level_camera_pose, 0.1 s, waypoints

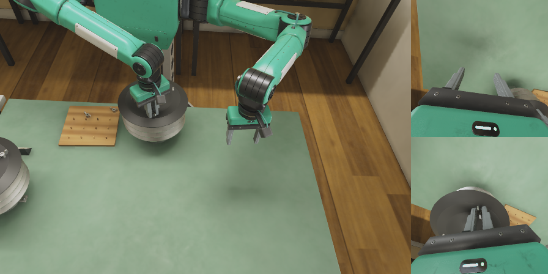R -115 747 677, 1 100 1, -80 1 -60, 13. L 162 702 547, 1 100 0, -99 1 -11, 70. Camera 945, 6 79 62, 100 -8 0
R471687419501600501420501440013 L540676387501600500401501489070

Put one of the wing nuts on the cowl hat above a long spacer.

R472688419501600501405501530000
